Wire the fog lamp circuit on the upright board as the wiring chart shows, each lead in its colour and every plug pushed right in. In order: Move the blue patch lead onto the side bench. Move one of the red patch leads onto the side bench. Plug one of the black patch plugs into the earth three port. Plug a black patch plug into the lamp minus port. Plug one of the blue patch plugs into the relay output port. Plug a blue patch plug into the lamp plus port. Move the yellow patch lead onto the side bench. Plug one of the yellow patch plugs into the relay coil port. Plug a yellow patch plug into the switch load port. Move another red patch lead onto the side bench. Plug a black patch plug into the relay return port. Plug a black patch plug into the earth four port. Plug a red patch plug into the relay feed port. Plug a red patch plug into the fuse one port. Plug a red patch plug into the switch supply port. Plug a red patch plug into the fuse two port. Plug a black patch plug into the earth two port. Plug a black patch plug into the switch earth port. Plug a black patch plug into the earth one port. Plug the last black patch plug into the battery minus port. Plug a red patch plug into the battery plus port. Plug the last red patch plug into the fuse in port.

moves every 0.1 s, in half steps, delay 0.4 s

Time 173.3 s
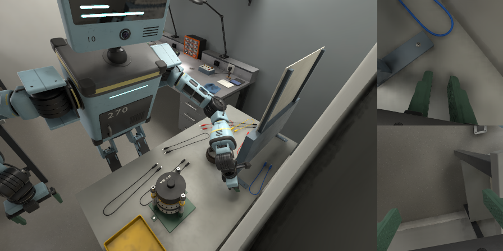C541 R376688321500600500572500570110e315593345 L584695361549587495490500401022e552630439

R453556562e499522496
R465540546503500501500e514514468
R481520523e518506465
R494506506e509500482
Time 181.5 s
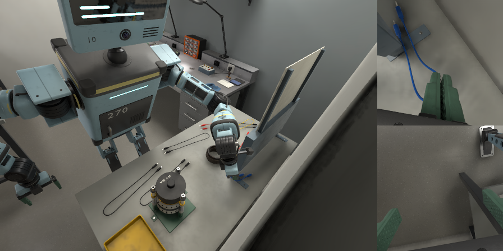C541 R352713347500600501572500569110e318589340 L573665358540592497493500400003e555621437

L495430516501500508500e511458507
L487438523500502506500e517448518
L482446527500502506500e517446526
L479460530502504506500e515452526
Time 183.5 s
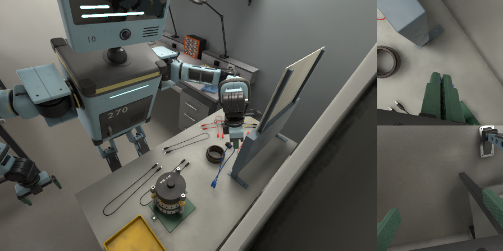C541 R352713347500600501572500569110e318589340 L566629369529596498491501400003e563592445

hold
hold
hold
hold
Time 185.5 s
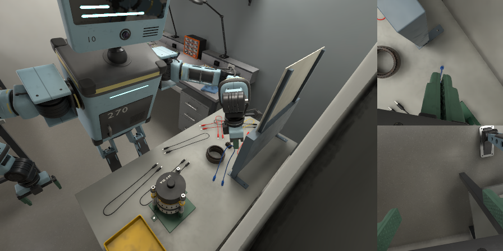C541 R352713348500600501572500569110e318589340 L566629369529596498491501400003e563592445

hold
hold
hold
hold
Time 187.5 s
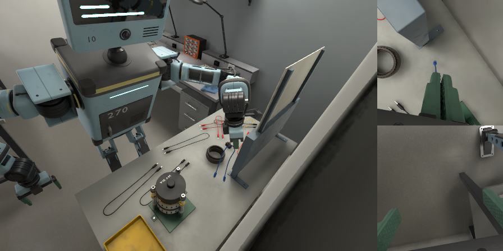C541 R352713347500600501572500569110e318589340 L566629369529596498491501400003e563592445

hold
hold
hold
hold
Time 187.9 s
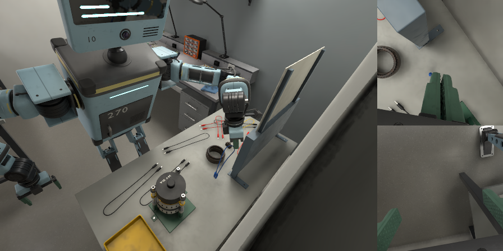C541 R352713348500600501572500569110e318589340 L566629369529596498491501400003e563592445

hold
hold
hold
hold
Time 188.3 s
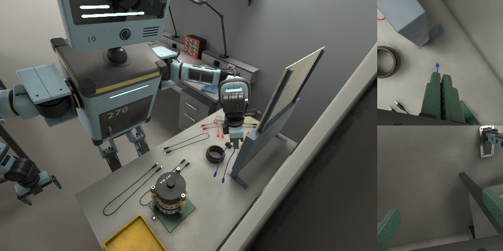C541 R352713348500600501572500569110e318589340 L566629369529596498491501400003e563592445

hold
hold
hold
hold
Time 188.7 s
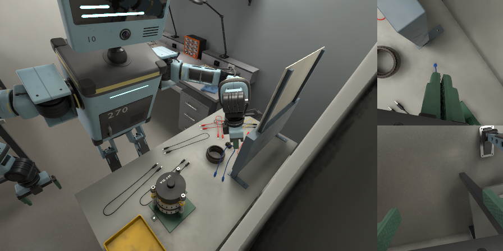C541 R352713348500600501572500569110e318589340 L566629369529596498491501400003e563592445

hold
hold
hold
hold
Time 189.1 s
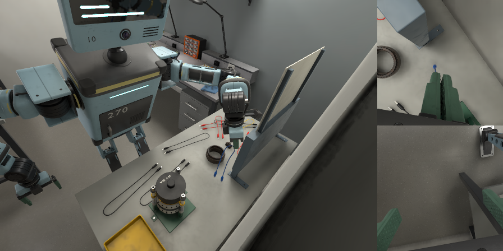C541 R352713348500600501572500569110e318589340 L566629369529596498491501400003e563592445

hold
hold
hold
hold
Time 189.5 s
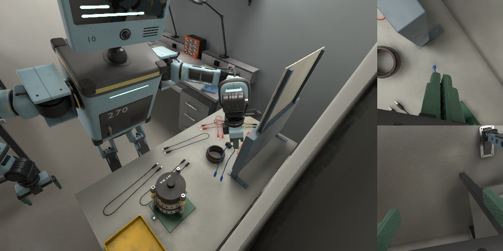C541 R352713348500600501572500569110e318589340 L566629369529596498491501400003e563592445

L494498506
L486498513e503488516
L480496522e505480520
L475494527499500504500e505486521
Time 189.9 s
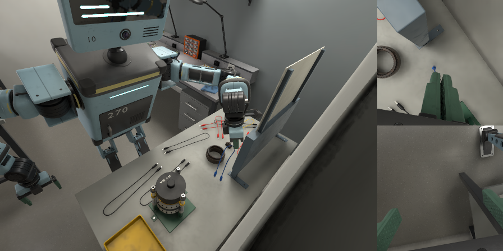C541 R352713348500600501572500569110e318589340 L566629369529596498491501400003e563592445

L467496532500500506500e505492528
L460496539501498508500e504486530
L458496544502496512500e504478537
L457498546501496516500
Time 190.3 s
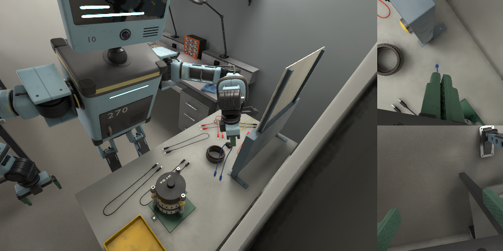C541 R352713348500600501572500569110e318589340 L563628373529596498490500400003e564589448

L454496545502496518500
L456496544502496518500
L461496541501496516500
L467498534501496516500
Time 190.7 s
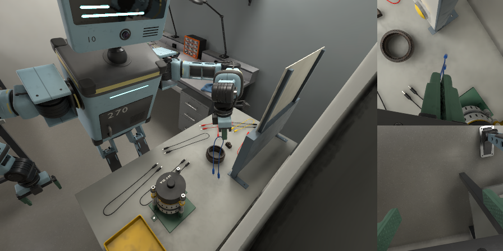C541 R352713347500600501572500569110e318589340 L554627381523597498492500400003e565586454

L475500525501498516500
L481500519501498515500
L489498510501498510500
L494500506501498508500
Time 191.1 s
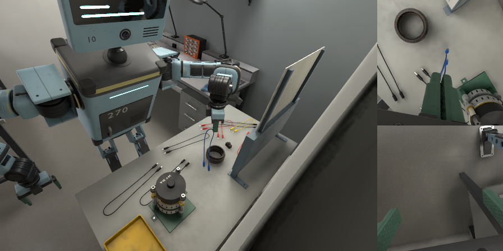C541 R352713348500600501572500569110e318589340 L545626391510599499495499400003e565587462

hold
hold
hold
hold
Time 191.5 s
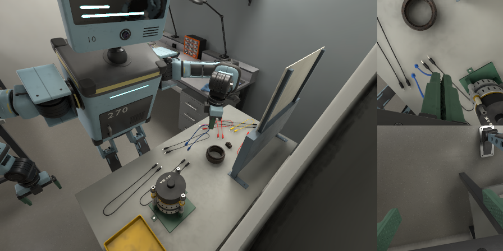C541 R352713348500600501572500569110e318589340 L542626394501600500497500400003e566588465

B499502500
B497507500
B495513500
B492519500
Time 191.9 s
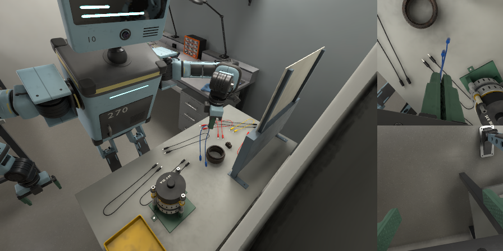C541 R352713348500600501572500569110e318589340 L542626394500600500497500400003e566589466

B490525500
B488529500
B487532500
B486534500
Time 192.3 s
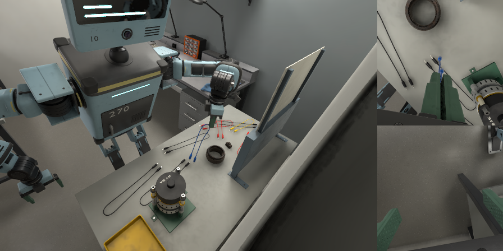C541 R353713351500600501572500569110e319589342 L543626398500600500497500400003e567589469

B486535500
B486534500
B486533500
B487530500
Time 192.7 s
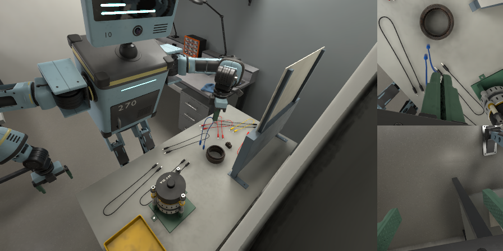C541 R359713364500600501572500569110e324589354 L549626411500600500497500400003e572589481

B489526501
B491521501
B494516500
B496510499
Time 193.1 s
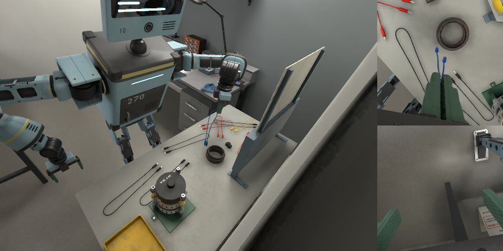C541 R365713379500600501572500569110e331589369 L555626426500600500497500400003e578589496

B498504500
hold
hold
hold
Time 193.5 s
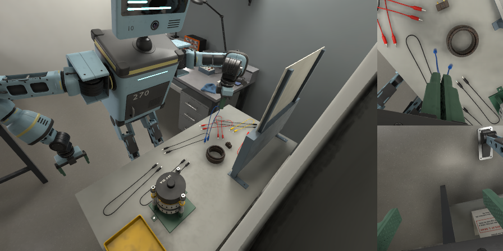C541 R369712387500600500572500569110e335589379 L559626434500600499497499400003e583589506

hold
hold
hold
hold
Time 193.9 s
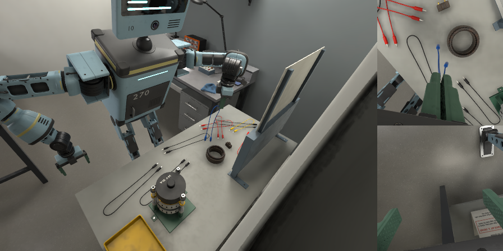C541 R369713387500600501572500569110e335589380 L559626434500600500497500400003e583589506

hold
Le501512496
Le501526491
Le501530489
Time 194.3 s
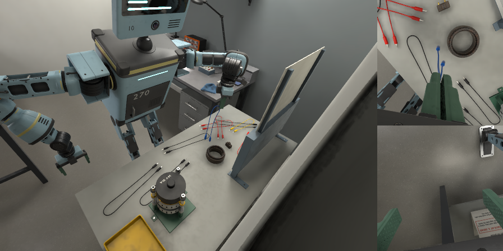C541 R369713388500600501572500569110e335589380 L559626435500600500497500400003e583589507

Le500532487
Le498534488
L497500499e498528488
L490500495e498508488
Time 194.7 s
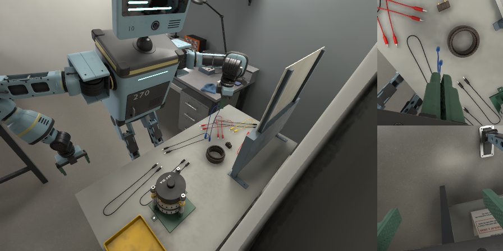C541 R369713388500600501572500569110e335589380 L559626435500600500497500400003e583591506

L480502492e499496485
L471498489
L461500484
L451500479
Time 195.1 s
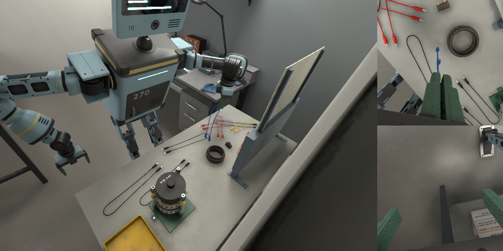C541 R369713388500600501572500569110e335589380 L559626434500600499498499400003e583598503

L441500476
L432500472
L426504470501500502500
L421512467
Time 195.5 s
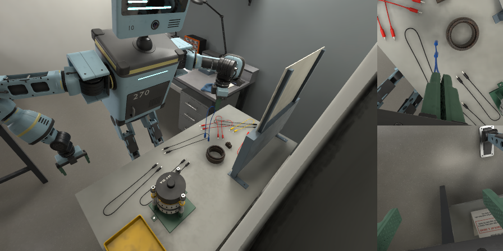C541 R369713388500600501572500569110e335589380 L552626431500600500498500400003e583597499

L424518469
L429518471
L439518474e477500444
L449520479
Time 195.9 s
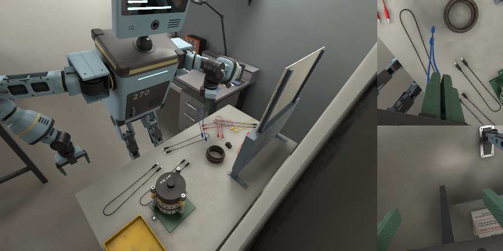C541 R369713388500600501572500569110e335589380 L537627425500600500498500400003e580597486

L458518482
L468518486
L472526486
L470540481
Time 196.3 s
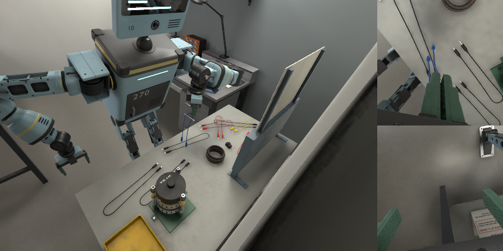C541 R369713388500600501572500569110e335589380 L522631419500600500498500400003e576598472

L465552472500500500500
L458562464
L449562456
L440556448500500500500
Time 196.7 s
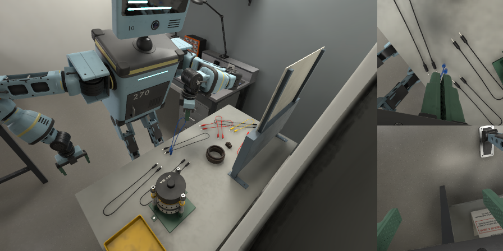C541 R369713388500600501572500569110e335589380 L515636416500600499498499400003e572601466

L435550444
L432546443
L435548444
L440556447
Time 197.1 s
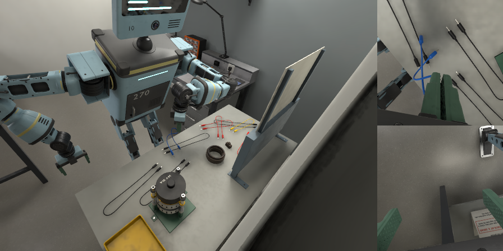C541 R369713388500600501572500569110e335589380 L505649407500600500498500400003e565607457

L443564452
L447570455e443524469
L452574457
L460580463
